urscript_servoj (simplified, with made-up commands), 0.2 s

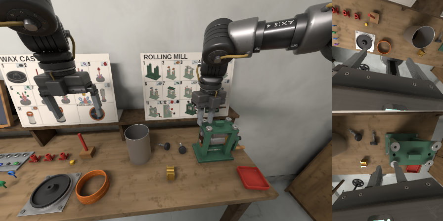R joints 136 19 -122 96 -74 43 147, 513 -197 214, -5 -2 -100, 21 -98 1, 34. L joints 148 21 -127 97 -75 51 154, 486 226 293, 0 0 -100, 0 -100 0, 110. Torso joints 599. Base. Camera 140 -9 498, 85 -8 -52, -10 -100 0
right: servoj([2.3722, 0.3298, -2.1307, 1.6725, -1.2904, 0.7565, 2.5721])
right: rq_move(176)
left: servoj([2.5903, 0.3727, -2.2087, 1.6909, -1.3155, 0.8955, 2.6931])
left: rq_move(0)
set_torso([0.599])
set_base([0.000, 0.000, 0.0000])

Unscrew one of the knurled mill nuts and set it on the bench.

right: servoj([2.3542, 0.4240, -2.0904, 1.7641, -1.2882, 0.6623, 2.8473])
left: servoj([2.5900, 0.3732, -2.2107, 1.6894, -1.3158, 0.8956, 2.6901])
set_base([0.000, 0.000, 0.0003])
